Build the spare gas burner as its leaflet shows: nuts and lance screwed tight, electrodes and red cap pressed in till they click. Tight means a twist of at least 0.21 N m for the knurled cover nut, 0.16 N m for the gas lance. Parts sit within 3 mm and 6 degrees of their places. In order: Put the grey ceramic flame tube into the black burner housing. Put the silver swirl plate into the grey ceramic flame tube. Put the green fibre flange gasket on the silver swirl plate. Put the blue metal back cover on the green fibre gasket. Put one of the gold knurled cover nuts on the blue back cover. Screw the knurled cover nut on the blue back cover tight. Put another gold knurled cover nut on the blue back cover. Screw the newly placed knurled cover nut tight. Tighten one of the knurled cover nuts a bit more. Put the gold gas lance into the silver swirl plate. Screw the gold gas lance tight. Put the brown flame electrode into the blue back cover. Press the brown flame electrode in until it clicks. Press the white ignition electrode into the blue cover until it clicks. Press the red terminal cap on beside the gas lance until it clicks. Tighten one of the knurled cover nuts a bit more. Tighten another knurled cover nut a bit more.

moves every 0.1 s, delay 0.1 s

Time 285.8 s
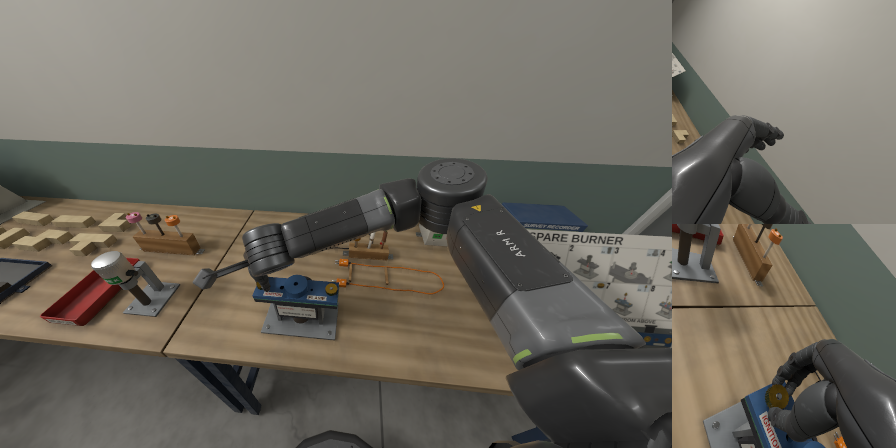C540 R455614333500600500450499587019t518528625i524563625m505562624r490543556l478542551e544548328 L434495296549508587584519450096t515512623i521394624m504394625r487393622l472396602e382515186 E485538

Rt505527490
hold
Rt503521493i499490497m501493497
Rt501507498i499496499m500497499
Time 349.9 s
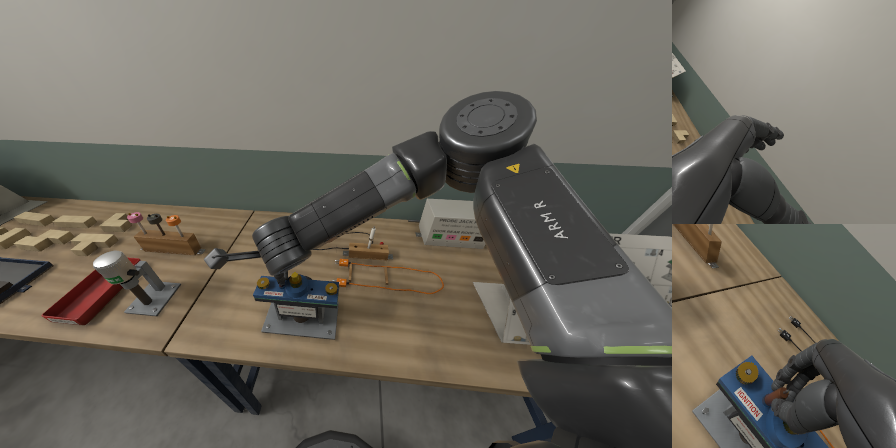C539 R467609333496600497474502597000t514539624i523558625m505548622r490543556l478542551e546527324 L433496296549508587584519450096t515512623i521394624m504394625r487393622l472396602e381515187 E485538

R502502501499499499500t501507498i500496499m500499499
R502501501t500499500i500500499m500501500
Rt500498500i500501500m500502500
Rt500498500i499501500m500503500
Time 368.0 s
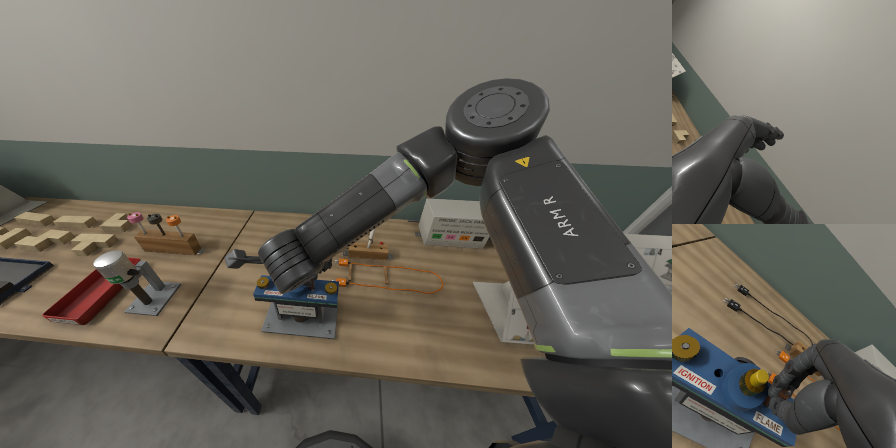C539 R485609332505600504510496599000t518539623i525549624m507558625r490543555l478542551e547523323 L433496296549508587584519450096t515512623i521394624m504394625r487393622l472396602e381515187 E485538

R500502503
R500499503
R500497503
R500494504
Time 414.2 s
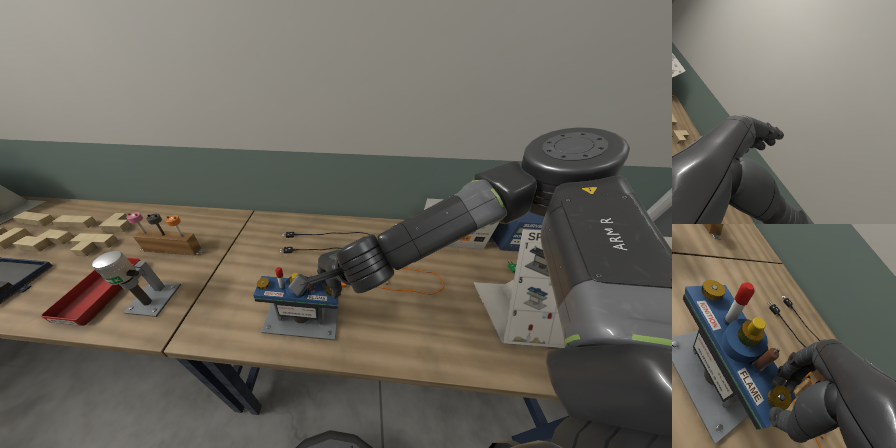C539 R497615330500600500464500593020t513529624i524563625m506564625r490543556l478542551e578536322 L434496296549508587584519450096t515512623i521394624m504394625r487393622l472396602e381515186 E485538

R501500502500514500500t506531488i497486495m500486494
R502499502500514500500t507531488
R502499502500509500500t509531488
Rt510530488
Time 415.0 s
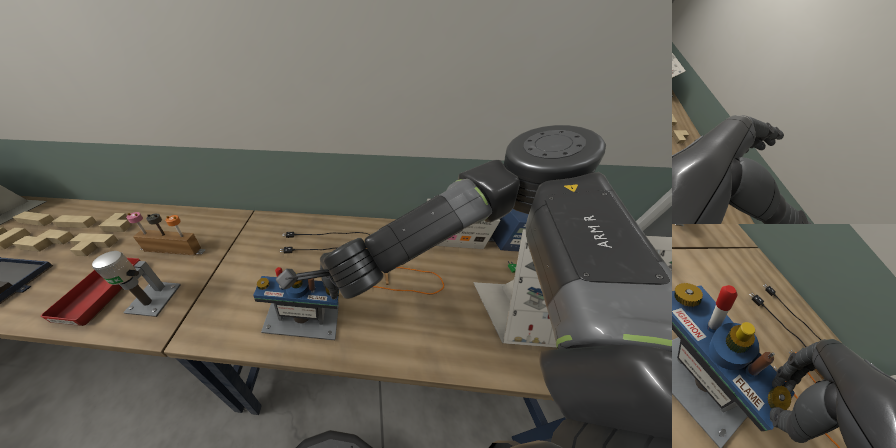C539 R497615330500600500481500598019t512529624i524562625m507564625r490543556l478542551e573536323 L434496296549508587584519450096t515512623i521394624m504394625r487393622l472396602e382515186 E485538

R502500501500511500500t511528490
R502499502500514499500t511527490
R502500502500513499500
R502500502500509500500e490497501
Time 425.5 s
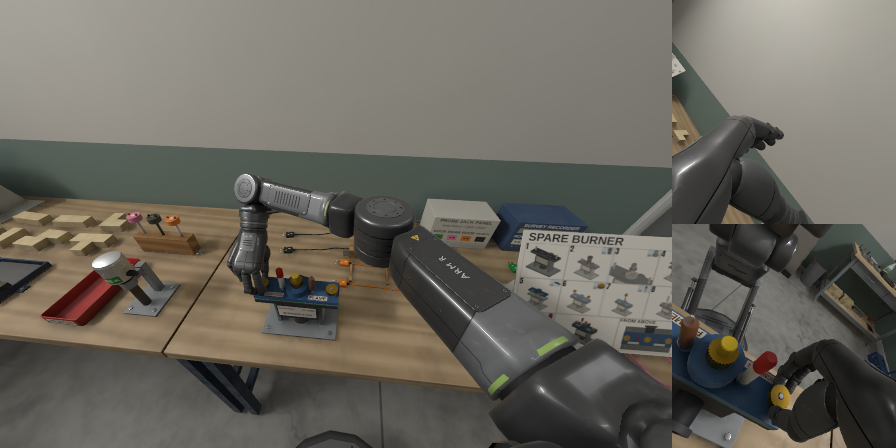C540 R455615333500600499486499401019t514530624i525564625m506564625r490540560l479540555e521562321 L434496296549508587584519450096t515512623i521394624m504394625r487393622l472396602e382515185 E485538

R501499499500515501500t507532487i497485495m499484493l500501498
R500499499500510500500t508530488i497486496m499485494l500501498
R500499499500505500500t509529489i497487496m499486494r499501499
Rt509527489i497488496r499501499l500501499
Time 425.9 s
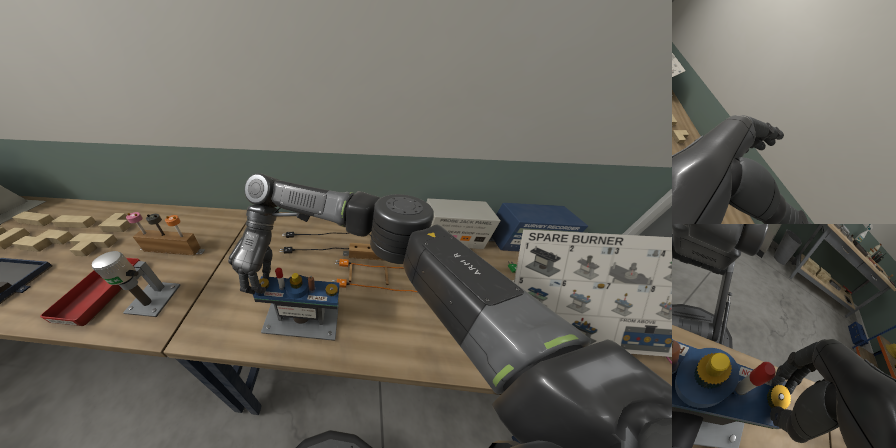C540 R455615333500600500465500406019t512530624i525563625m506564625r490541557l479541552e528563324 L434496296549508587584519450096t515512623i521394624m504394625r487393622l472396602e382515185 E485538

Rt509526491i497489496m500488495l500501499
Rt508524491r500501499
R500499499500503500500t508524492i497490497m500489496r500501499e503496501
R501499499500509500500
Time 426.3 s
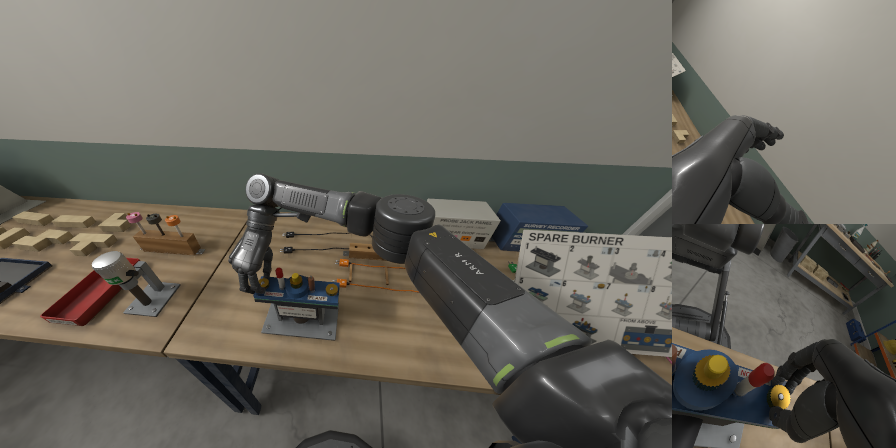C540 R455615333500600499464499407019t513529624i525563625m506564625r490542557l478542551e529563324 L434496296549508587584519450096t515512623i521394624m504394625r487393622l472396602e382515185 E485538

R501499500500513500500t508526490i497489496m499489495r500501499
R501499500500514501500
R501499499500511501500
R500499499500506500500t509529489i497487496m500487495
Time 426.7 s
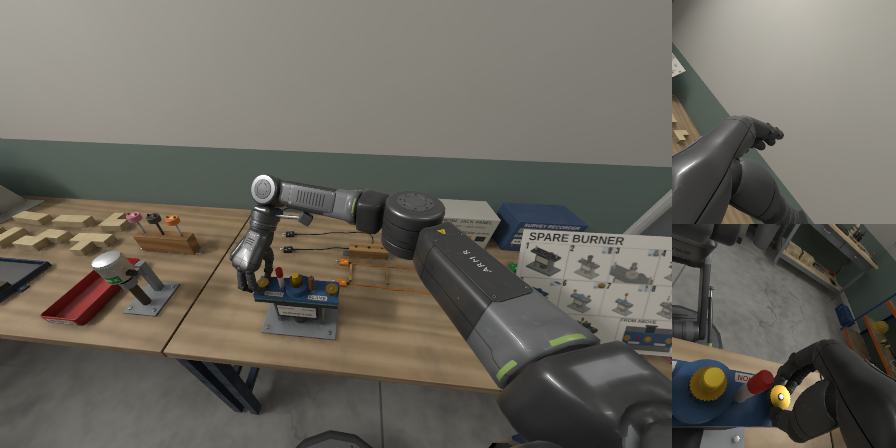C540 R455615333500600499449499414019t513529624i524563625m505564625r490543556l478542551e535563326 L434496296549508587584519450096t515512623i521394624m504394625r487393622l472396602e382515185 E485538

R500499500t510531488i497486495m500486494
Rt510532487
hold
R500499500501502501500t510530488
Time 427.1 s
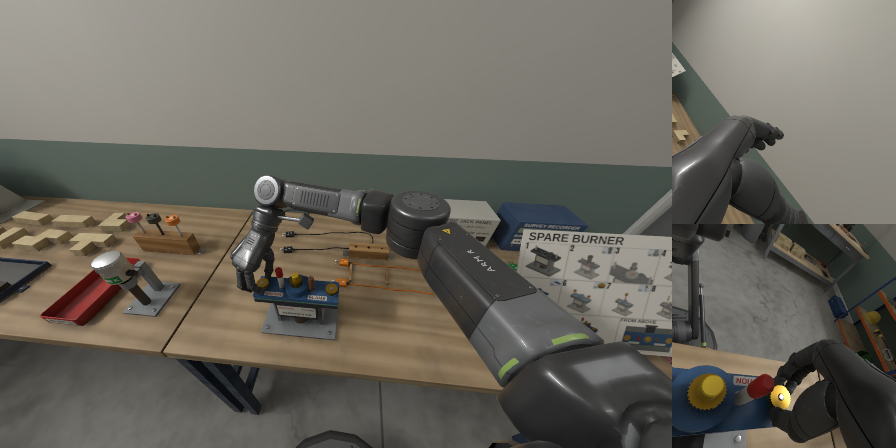C540 R455615333500600499446499416019t513529624i524563625m506563625r490543556l478542551e535563326 L434496296549508587584519450096t515512623i521394624m504394625r487393622l472396602e382515185 E485538

R500499500500505501500
R500499500500507500500
R500499500500508500500
R500499500500506500500
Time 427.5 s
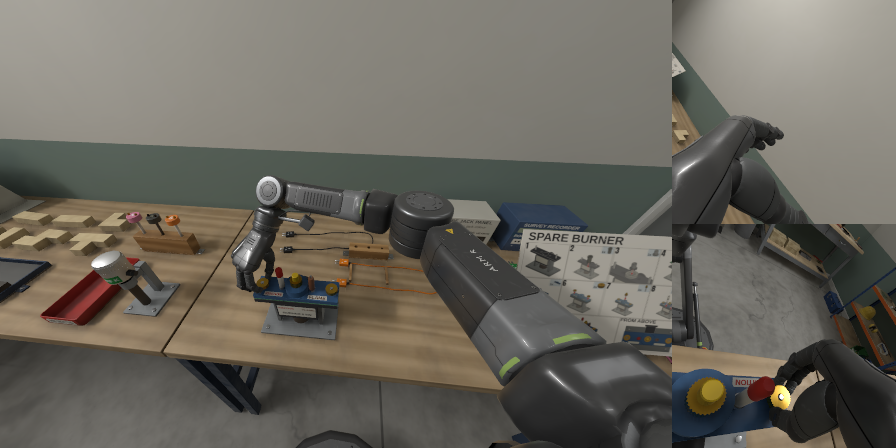C540 R455615333500600500441500419019t513529624i524563625m506563625r490543556l478542551e537563327 L434496296549508587584519450096t515512623i521394624m504394625r487393622l472396602e382515185 E485538

Rt511529488i497487495m500487494
hold
hold
Rt506515496i499493498m499493497
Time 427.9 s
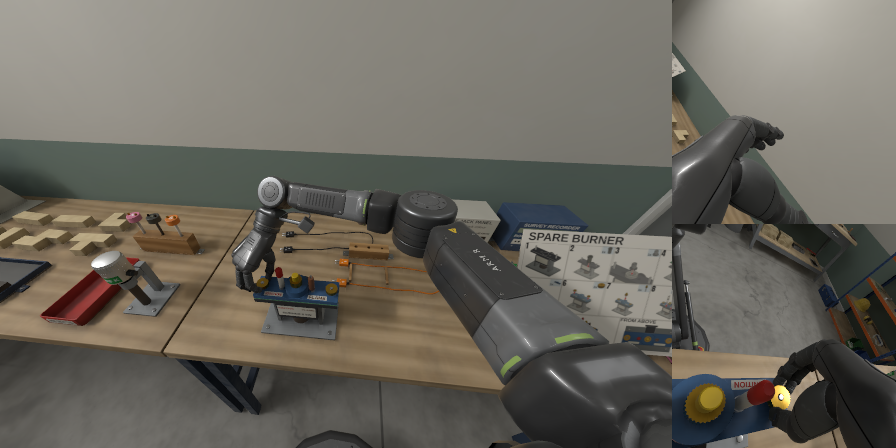C540 R455615333500600499438499421020t513529624i524563625m507563625r490543556l478542551e538563327 L434496296549508587584519450096t515512623i521394624m504394625r487393622l472396602e382515185 E485538

R501499500t499500500i501500500m499500500
Rt500499500i500501500m499501500
R501499500501500500500t500499500i500502500m500502500
Rt501499500i499502500m500502500
Rt501498500i500503500m500503500
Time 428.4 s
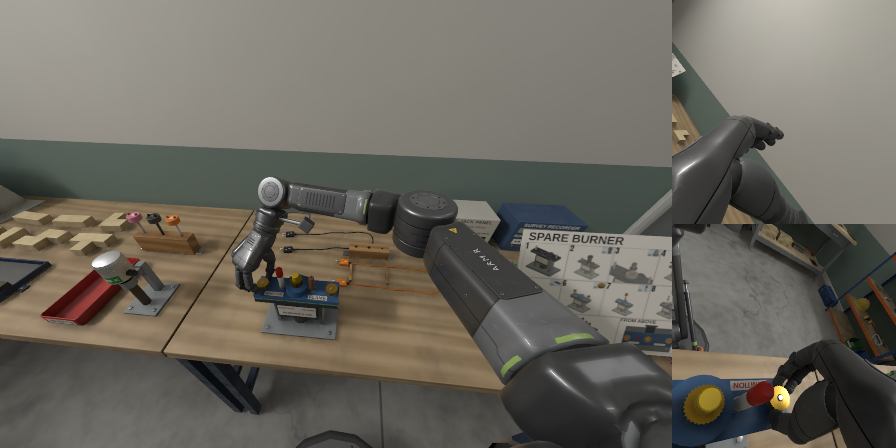C540 R455615333500600500438500421024t512526624i524565625m506565625r490543556l478542551e538563327 L434496296549508587584519450096t515512623i521394624m504394625r487393622l472396602e382515185 E485538

Rt502496500i500505500m500505500r500499504l500499503
Rr500499503
R501499500500498500500t501499500r500498507l501498506
R501499500499491500500r500499504l500499503
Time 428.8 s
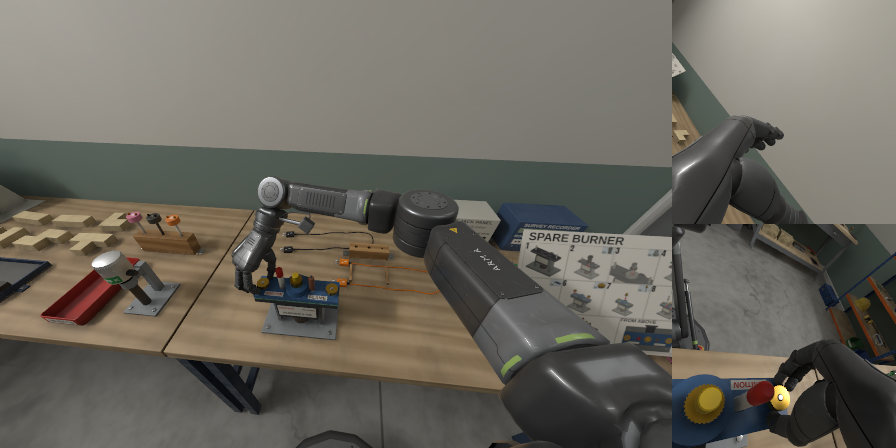C540 R455615333500600500438500421032t514523624i524570625m506569625r490542558l478541553e539562327 L434496296549508587584519450096t515512623i521394624m504394625r487393622l472396602e382515185 E485538

R501500501499482500500t501501500l500500503e479499495
R501500501500471500500r500500502l500500502
R501499500500464500500t501503500i500498500m500498500r500499504l501499503
R500499499500467500500t500508500i500493500m500492500
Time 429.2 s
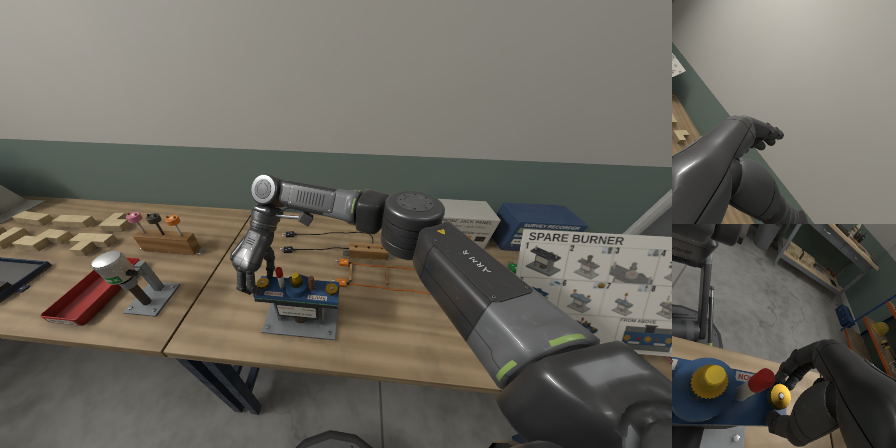C540 R455615334500600500459500409032t515523624i524570625m506570625r490541563l478540557e530562325 L434496296549508587584519450096t515512623i521394624m504394625r487393622l472396602e382515185 E485538

R501499499500475500500t500503500i499499500m500499500
R502499500500486500500t501513497i499494499m500494498r500501499l500500499
Rt502525492i498489497m500490496r500500497l501500497
Rt503533487i498484495m499486494
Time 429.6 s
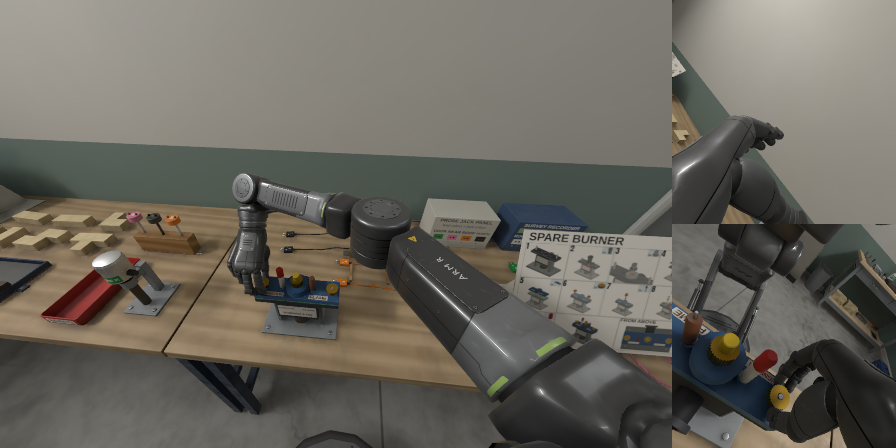C540 R456615333500600499495499400024t515527624i523567625m506566625r490540566l479539559e518562320 L434496296549508587584519450096t515512623i521394624m504394625r487393622l472396602e383515185 E485538

Rt504530487r500500497l501501497
Rt504531487i498484495m500485494r500500497
R500499499500504500500l500500498
R500499499500509500500m500485494r500500497l500500498e510498504
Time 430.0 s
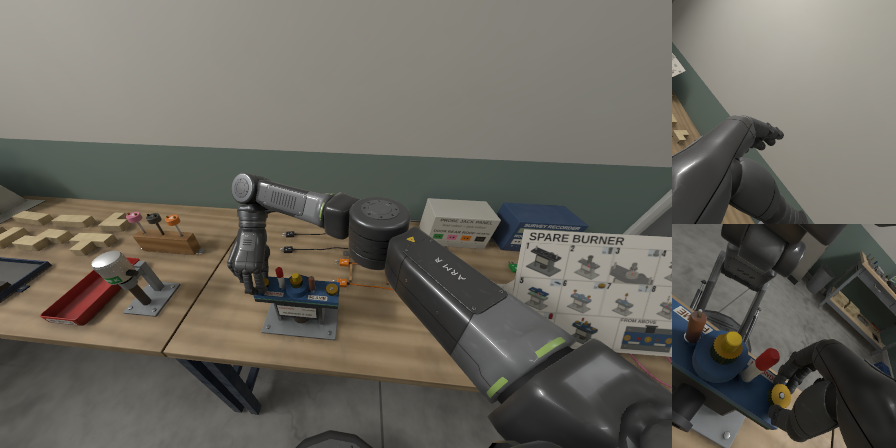C540 R455615333500600499495499400019t515530624i524565625m506565624r490540561l479540555e518562320 L434496296549508587584519450096t515512623i521394624m504394625r487393622l472396602e382515185 E485538

R501499499500515500500l500500498
R501499499500518500500
R501499499500517501500t507531487r500501498l500501498
R500499500500514501500
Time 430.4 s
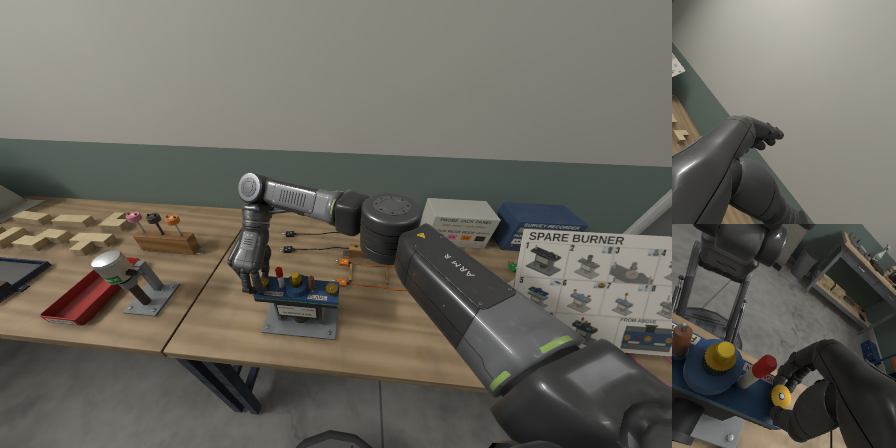C540 R455615333500600499477499403019t512530624i524564625m506565624r490540559l479540553e524562323 L434496296549508587584519450096t515512623i521394624m504394625r487393622l472396602e382515185 E485538

hold
R499499500500503500500t511531487i497487495r499501498l500501499
hold
Rt511530488i497486495m500488495
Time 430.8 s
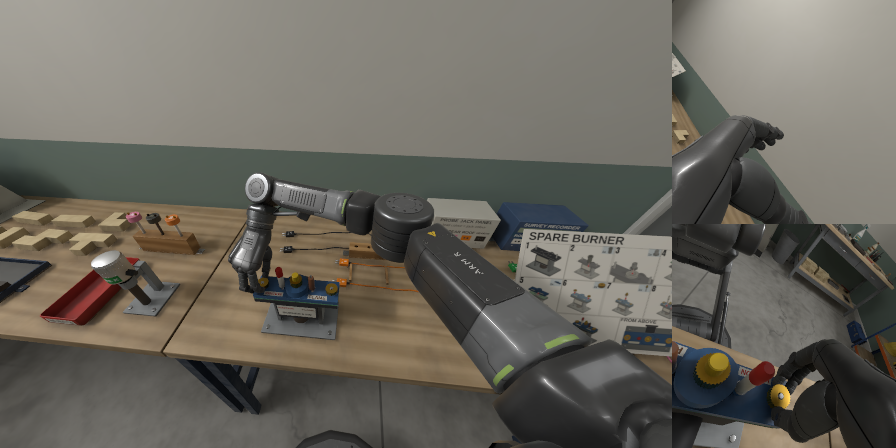C540 R455615333500600499466499406019t511530624i524564625m506563624r490541557l478541552e528563324 L434496296549508587584519450096t515512623i521394624m504394625r487393622l472396602e382515185 E485538

R502499499500501500500r500502499
R502499499500506500500
R502499499500512500500
R502499499500514500500
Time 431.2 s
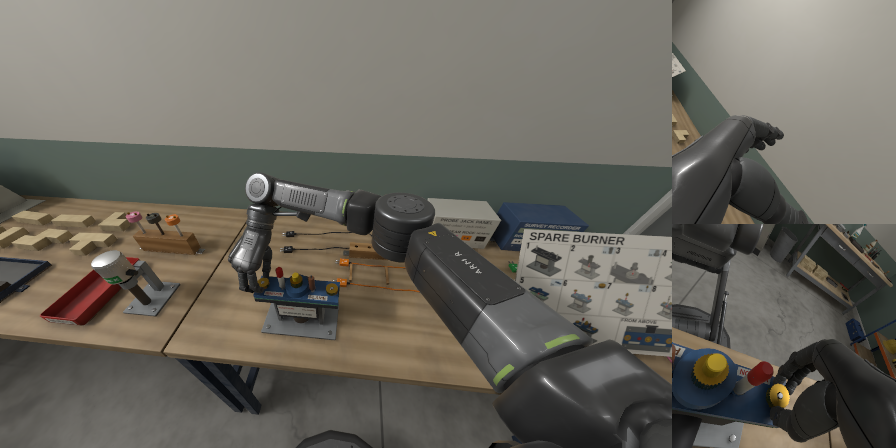C540 R455615333500600499462499407019t512530624i524565625m506563624r490543556l478542551e529563324 L434496296549508587584519450096t515512623i521394624m504394625r487393622l472396602e382515185 E485538

R502499499500514500500e516496504
R502499499500509500500t513530488
hold
hold
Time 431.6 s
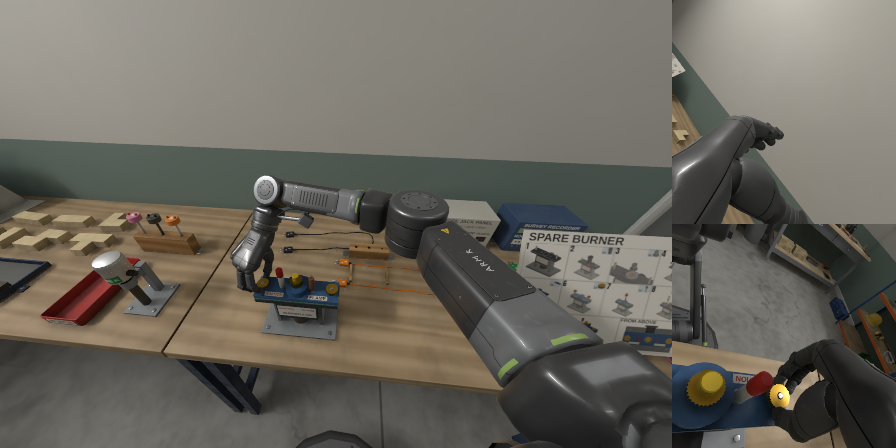C540 R455615333500600499447499415018t510531624i524565625m506563624r490543556l478542551e535562326 L434496296549508587584519450096t515512623i521394624m504394625r487393622l472396602e382515185 E485538

Rt516529488
R502499499500502500500
R502499499500505500500
R502499499500507500500t516529488
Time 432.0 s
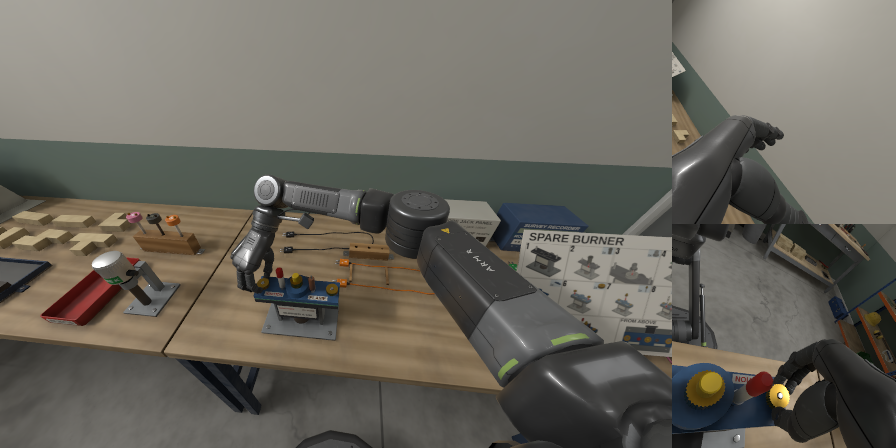C540 R455615333500600499446499416019t511530624i524565625m506563624r490543556l478542551e536562326 L434496296549508587584519450096t515512623i521394624m504394625r487393622l472396602e382515185 E485538

R502499499500509500500i497485495
R502499498500509500500
R502499498500506500500t517530487
hold
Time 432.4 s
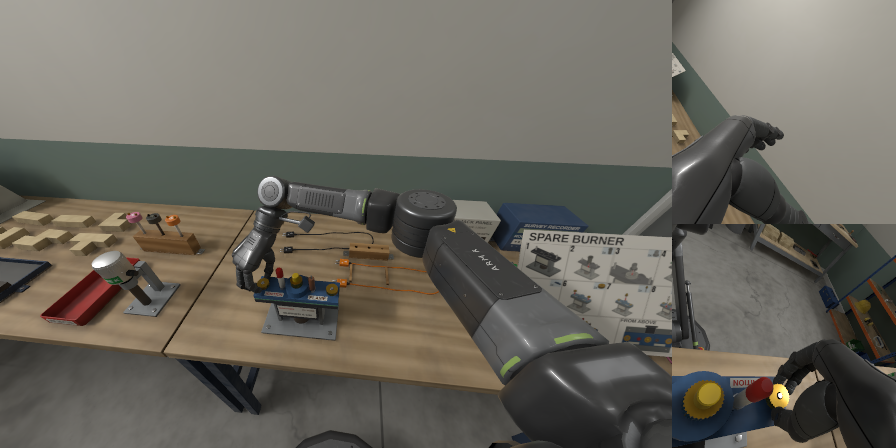C540 R455615333500600499438499422019t511530624i524565625m506563624r490543556l478542551e538562327 L434496296549508587584519450096t515512623i521394624m504394625r487393622l472396602e382515185 E485538

hold
R501499499501504500500
R501499499501507500500
R501499499500508501500
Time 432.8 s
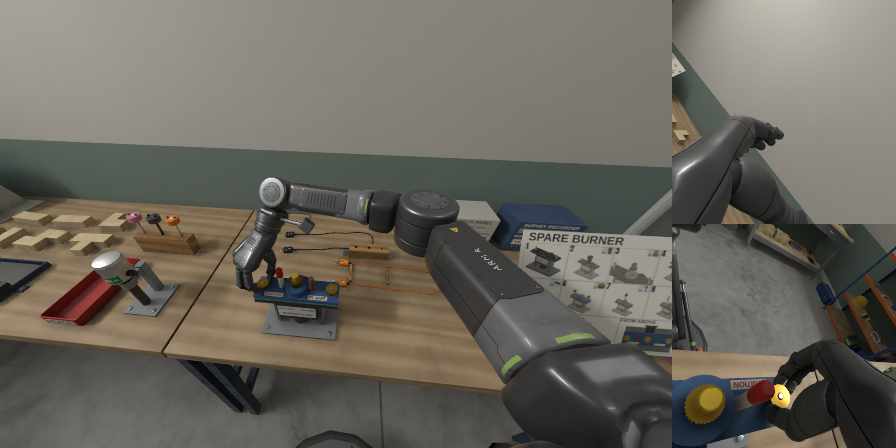C540 R455615333500600500435500424020t519529624i523565625m506563624r490543556l478542551e540562327 L434496296549508587584519450096t515512623i521394624m504394625r487393622l472396602e382515185 E485538

R501499499500508501500t508532486m499487494
Rt499529488i498486495
Rt489522491i499487496m500486495
R502498505500501500500t489506499m500489496
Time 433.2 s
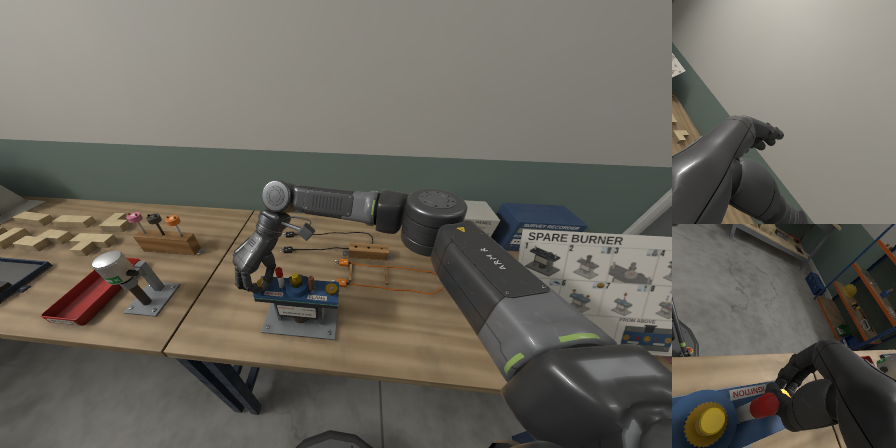C539 R455615332499600499429499430000t530552615i522559623m505560623r490543556l478542551e542562328 L434496296549508587584519450096t515512623i521394624m504394625r487393622l472396602e382515186 E485538

Rt489503500m500491497
R503499506t492501501i499492498m500492497
R503499506501500500500t491494503i500497499m500497498r500499502l500500501
R503499505t489480507i501506501m500506501r500499503l500499503
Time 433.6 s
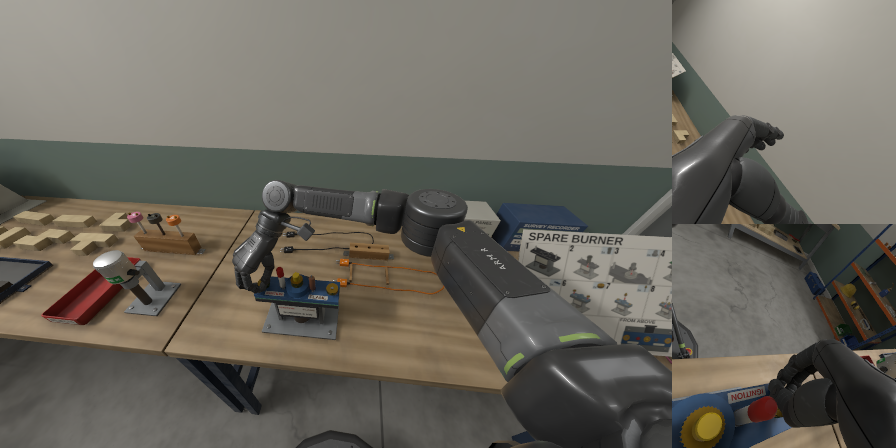C539 R455615332499600499429499430000t530553616i522558624m506558624r490543556l478542551e543562328 L434496296549508587584519450096t515512623i521394624m504394625r487393622l472396602e382515186 E485538

R503500505501499500500t490470508i501512501m500512501r500498508l501497506
Rt489467508i501512501m501513502r500499505l501498507
Rt487464507
Rt484464506m500503500r500500502
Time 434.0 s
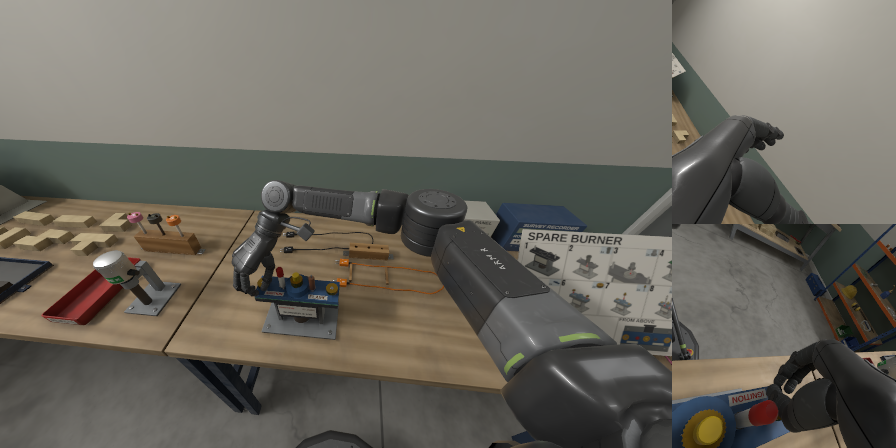C539 R455615332499600499430499429008t528545619i523568625m506568625r490541562l479539557e542562328 L434496296549508587584520450096t515512623i521394624m504394625r487393622l472396602e382515186 E485538

Rt482463505r500500502
R502504509t481469502r500500502l500500501
Rt494499500r500500502
Rt502513500
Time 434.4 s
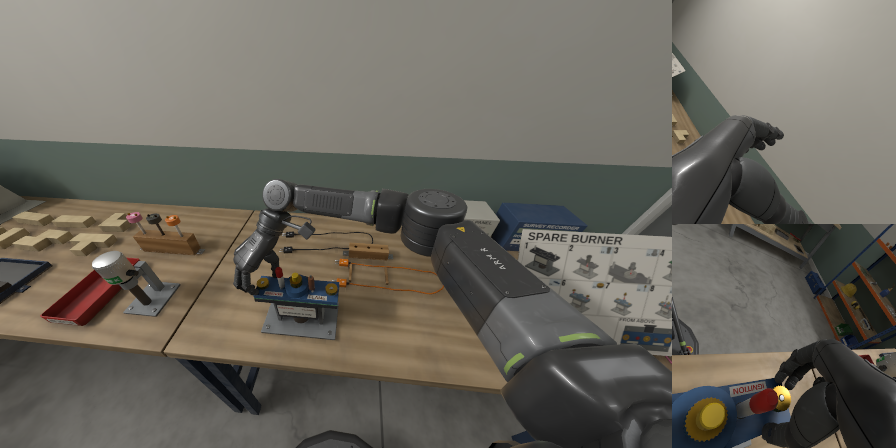C540 R455615333499600500429499429049t511507625i524571625m506571625r490541564l479539559e542562327 L434496296549508587584519450096t515512623i521394624m504394625r487393622l472396602e382515185 E485538

R501498498t505517500r500499501
R501498498
hold
Rt501502500
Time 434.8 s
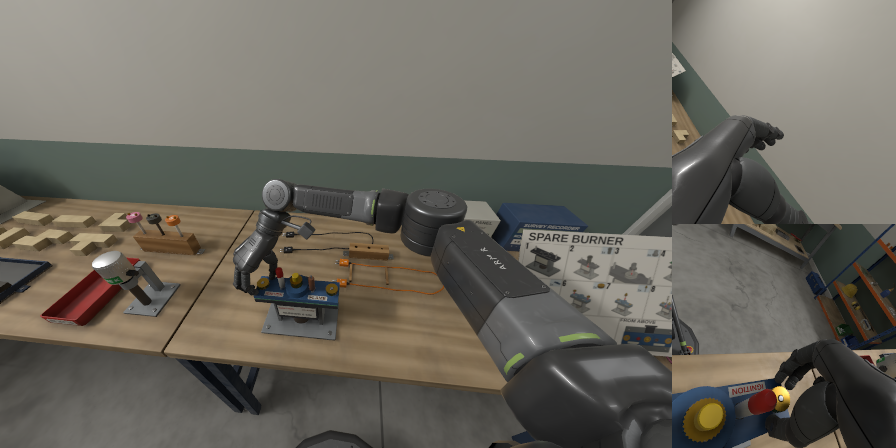C539 R455615333499600500429499429035t514521624i524571625m506571625r490540566l478539560e542562328 L434496296549508587584519450096t515512623i521394624m504394625r487393622l472396602e382515186 E485538

Rt501501500
R501499500
R501495500
R501487499501500500500
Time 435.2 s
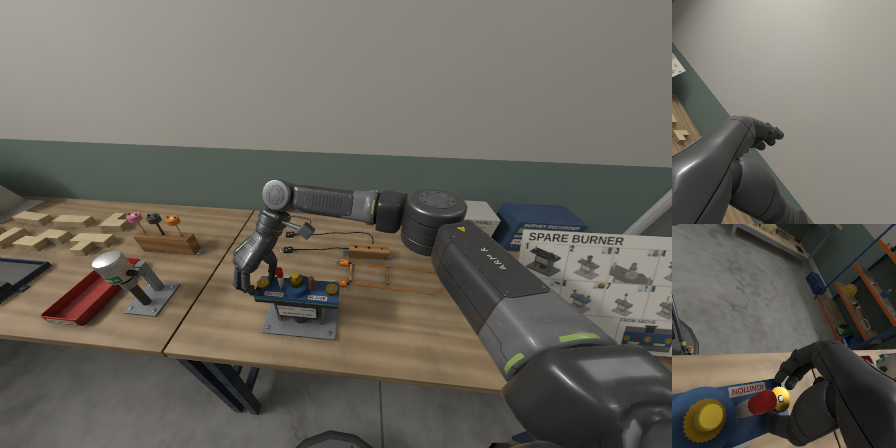C540 R455615333499600500429499429033t515523624i524571625m506571625r490540566l478539560e542562327 L434496296549508587584519450096t515512623i521394624m504394625r487393622l472396602e382515185 E485538

R503474500503500502500t500494500i500506500m500506500
R507460500505500503500t500488500i500512500m500512500e513476502
R515453501507500505500t500484500i500516500m500516500e523472502
R525452502510500506500t500486500i500513500m500513500e536471500
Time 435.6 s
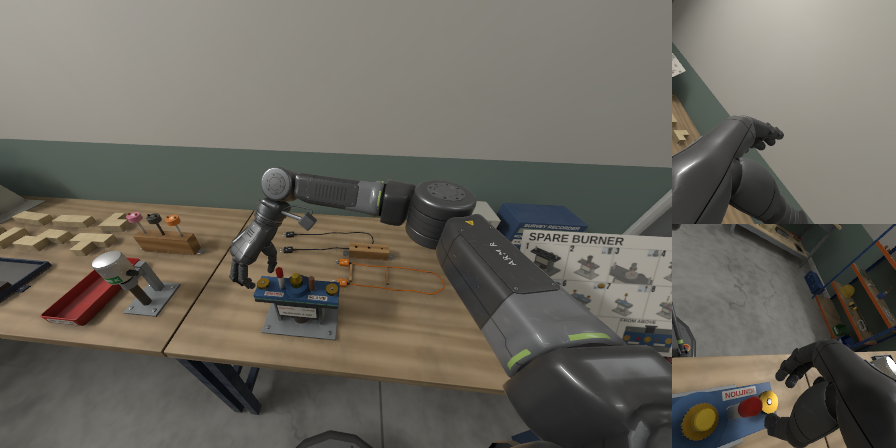C540 R457602333496600505429501429049t515515624i524579625m506579625r490540566l478539560e548553328 L434496296549508587584519450096t515512623i521394624m504394625r487393622l472396602e382515185 E485538

R536460504512500507500e547479498
R546470505514500509500e559485493
R553482506515500509500
R555489507516500509500
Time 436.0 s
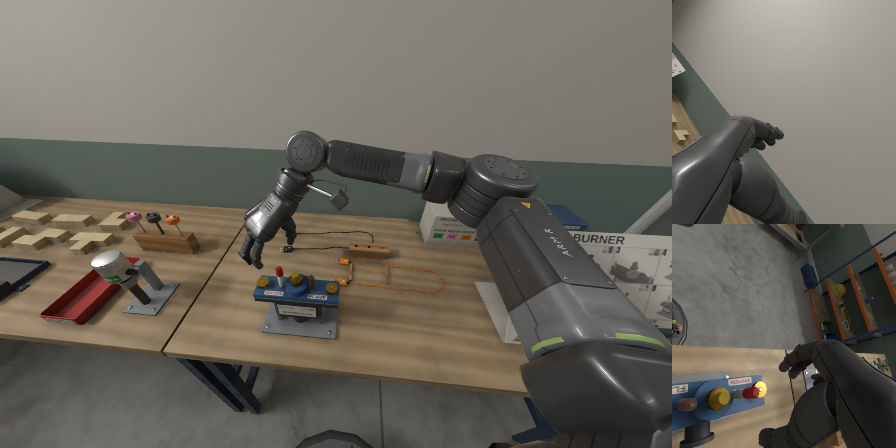C540 R469588335487597521429505430070t515504624i524589625m506589625r490540566l478539560e565547327 L434496296549508587584519450096t515512623i521394624m504394625r487393622l472396602e382515185 E485538

R554502506515499509500
R549509506515499509500e560514474
R538515505512500507500e546512476
R520517502508500504500
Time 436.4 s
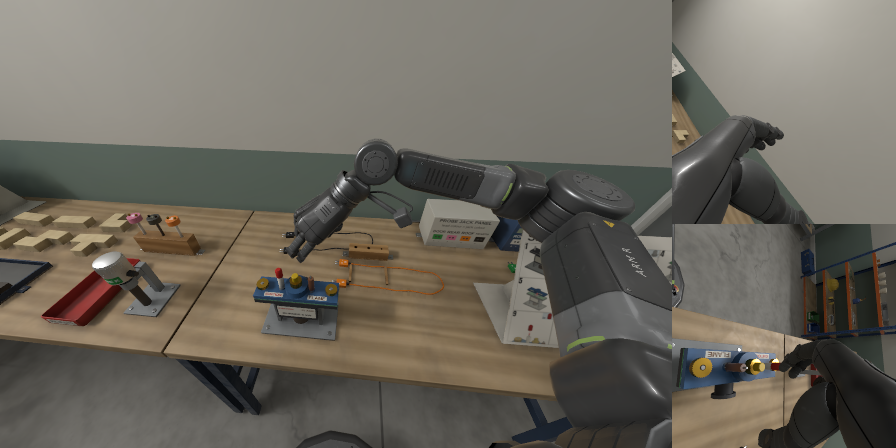C539 R490587339474587542428512432070t515504624i524589625m506589625r490540566l478539560e592551318 L433496296549508587584519450096t515512623i521394624m504394625r487393622l472396602e381516186 E485538

R506514501504500502500
hold
hold
R500499501
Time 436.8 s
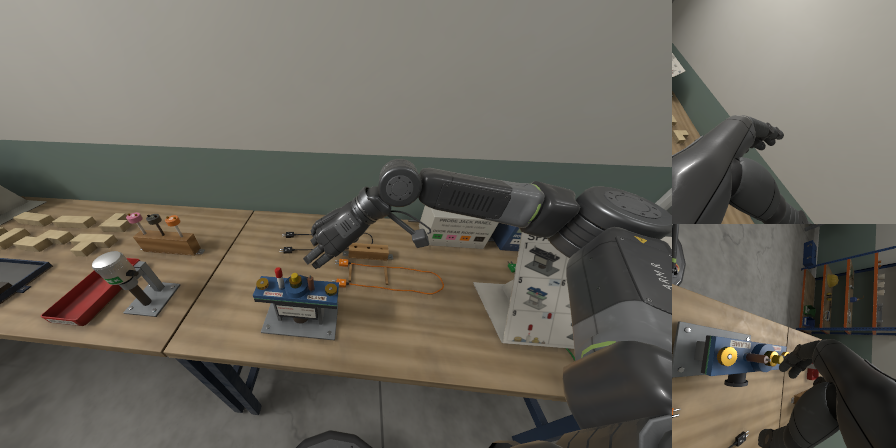C539 R495593340470582549427514433070t515504624i524589625m506589625r490540566l478539560e599554314 L434496296549508587584519450096t515512623i521394624m504394625r487393622l472396602e381515186 E485538

hold
hold
hold
R500501502
R500501503
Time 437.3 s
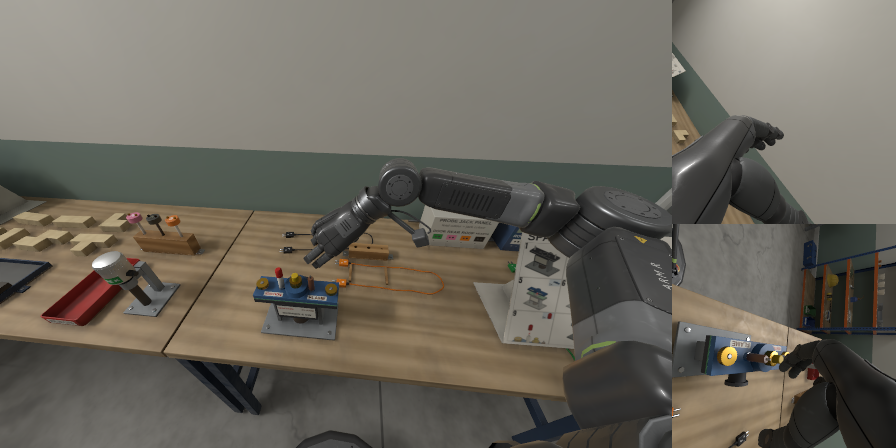C539 R495593340470582549427514433070t515504624i524589625m506589625r490540566l478539560e599554314 L434496296549508587584519450096t515512623i521394624m504394625r487393622l472396602e381515186 E485538

hold
hold
hold
R506495497
R514488495
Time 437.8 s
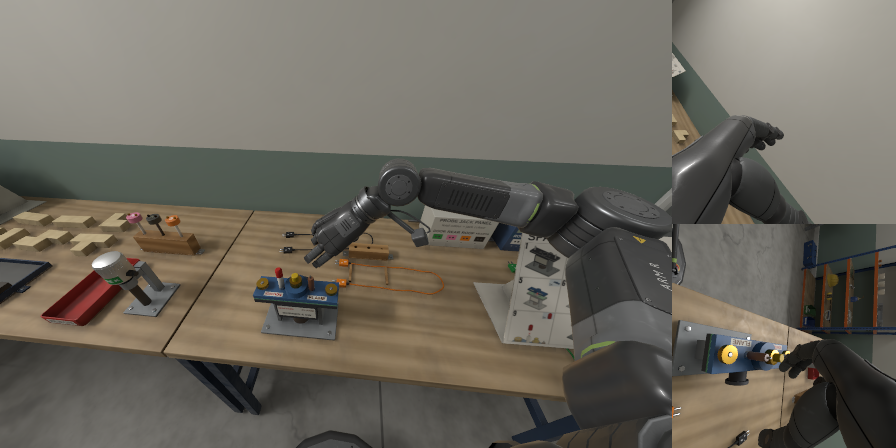C539 R496593340470582549427514433070t515504624i524589625m506589625r490540566l478539560e599554314 L434496296549508587584519450096t515512623i521394624m504394625r487393622l472396602e381515186 E485538

R524479491
R532474487
R536471485
R535472486
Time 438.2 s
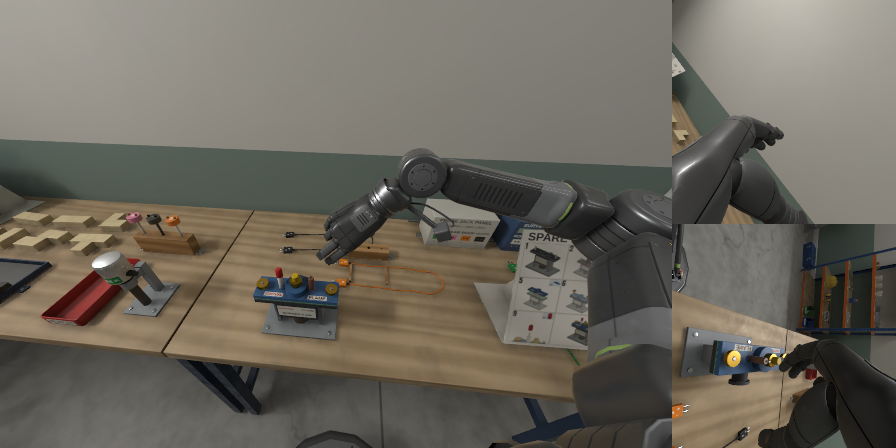C539 R506584336470582549427514433070t515504624i524589625m506589625r490540566l478539560e609552306 L434496296549508587584519450096t515512623i521394624m504394625r487393622l472396602e381515186 E485538

R527477489
R518484493
R509492498
hold
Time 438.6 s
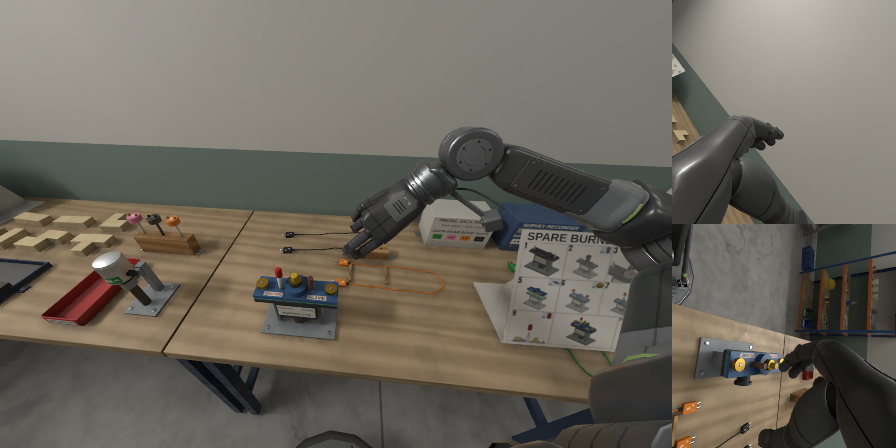C539 R516575332470582549427514433070t515504624i524589625m506589625r490540566l478539560e615551300 L434496296549508587584520450096t515512623i521394624m504394625r487393622l472396602e381515186 E485538

hold
hold
hold
hold
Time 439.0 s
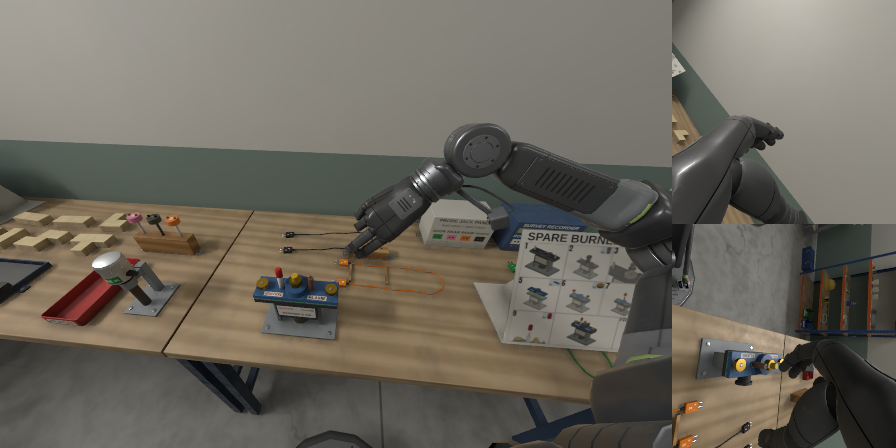C539 R517575332470582549427514433070t515504624i524589625m506589625r490540566l478539560e615551299 L434496296549508587584519450096t515512623i521394624m504394625r487393622l472396602e381515186 E485538

hold
R499500501
hold
hold
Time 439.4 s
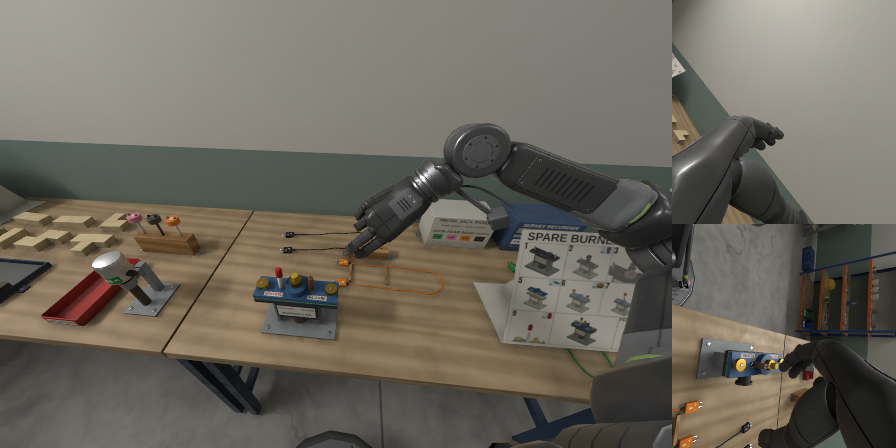C539 R517576332470582549427514433070t515504624i524589625m506589625r490540566l478539560e615551300 L434496296549508587584519450096t515512623i521394624m504394625r487393622l472396602e381515186 E485538

hold
hold
hold
hold
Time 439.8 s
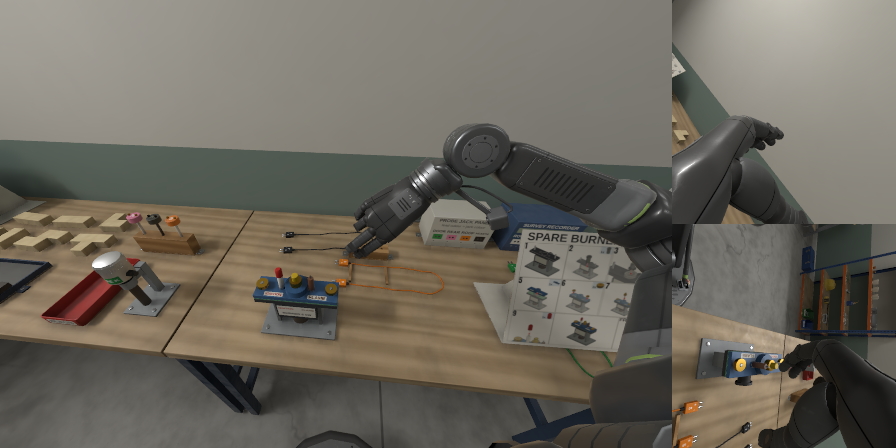C539 R517576332470582549427514433070t515504624i524589625m506589625r490540566l478539560e615551300 L434496296549508587584519450096t515512623i521394624m504394625r487393622l472396602e381515186 E485538

done
